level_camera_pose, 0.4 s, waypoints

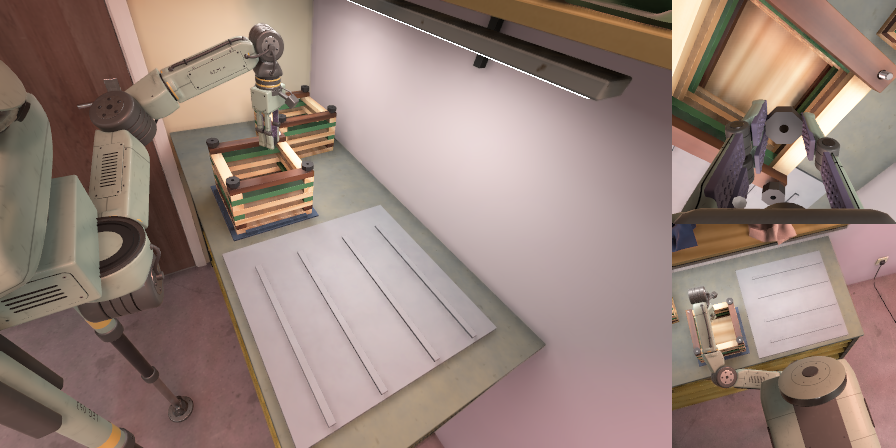R -144 458 816, 0 100 -1, 44 1 90, 32. Base. Camera 674, 7 69 72, 100 -10 0
R464614454500600499544501590032 B500500500

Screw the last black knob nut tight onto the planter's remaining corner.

R459615476499600500493500600022
